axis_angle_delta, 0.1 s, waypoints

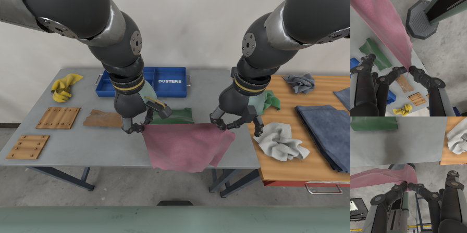R 344 -144 316, -1 -1 -100, 0 -100 1, 0, tips 0 -11 143, 23 88 141, 0 5 144, -23 78 145. L 344 87 319, -1 -1 -100, -79 62 1, 0, tips 0 9 144, 23 -77 146, 0 -7 146, -23 -78 145. Base. Head 0 54. Camera 127 0 665, 58 0 -81, 0 -100 0

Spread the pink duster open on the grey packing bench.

right position: 0.0 0.0 -1.3; rotation: -0.71 0.31 -0.63 0.3; thumb: 0.0 1.2 -0.5; index: 0.0 0.2 -0.1; middle: 0.0 -1.6 -0.8; ring: 0.0 0.0 0.0
left position: 0.1 0.0 -1.3; rotation: 0.62 -0.42 0.67 0.7; thumb: 0.0 -1.2 -0.5; index: 0.0 0.0 -0.1; middle: 0.0 2.0 -1.0; ring: 0.0 0.0 0.0
base: 0.0 0.0 0.0
head: -0.1 0.0
